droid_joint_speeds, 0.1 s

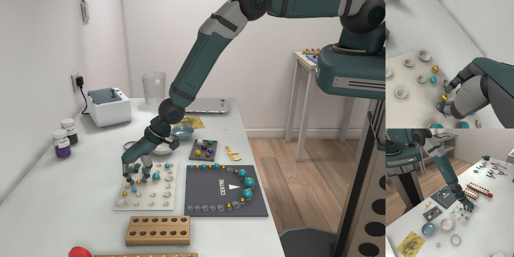R joints -34 77 72 -6 0, 607 383 21, 0 0 -100, 83 55 0, 10, tips 15 29 124, 16 65 125, 6 43 74. Torso joints 769. Camera 172 1036 570, 33 -83 -44, -93 -36 -1

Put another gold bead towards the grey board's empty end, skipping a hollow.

[0.00, 0.00, 0.00, 0.00, 0.00, 0.96, 0.000, 0.000, 0.000, 0.000, 0.000, 0.000, 0.000, 0.000, 0.000, 0.000]
